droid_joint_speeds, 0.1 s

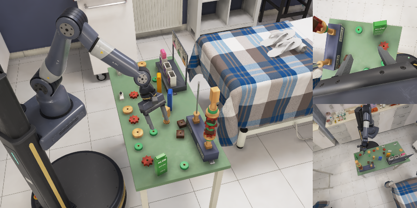R joints 68 38 88 -27 36 59, 202 -515 962, -13 -42 -90, -96 29 0, 71. Torso joints 527. Base. Camera -528 -1029 1934, 59 42 -69, 55 -83 -4

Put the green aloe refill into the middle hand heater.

[0.43, 0.24, -0.22, 0.03, -0.06, -0.14, 0.35, 0.000, 0.000, 0.000, 0.00]
